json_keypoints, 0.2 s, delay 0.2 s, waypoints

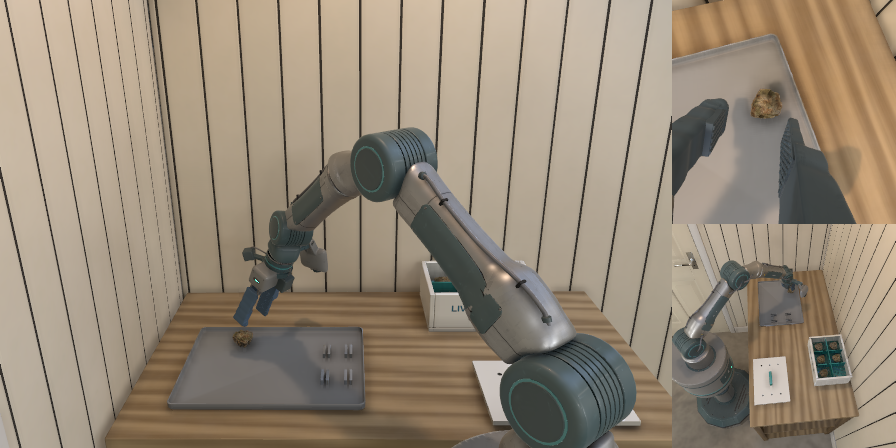R 409 658 96, 11 41 -91, 96 -27 0, 57. Base. Camera -646 42 755, 87 35 -35, 37 -93 -2
{"arm": {"points": [395.8, 608.4, 204.4, 372.1, 667.8, 95.9, 446.1, 647.3, 95.7]}, "base": [0.0, 0.0, 0.000]}

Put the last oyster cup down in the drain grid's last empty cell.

{"arm": {"points": [401.1, 625.9, 171.4, 377.3, 685.2, 62.8, 451.4, 664.8, 62.6]}}
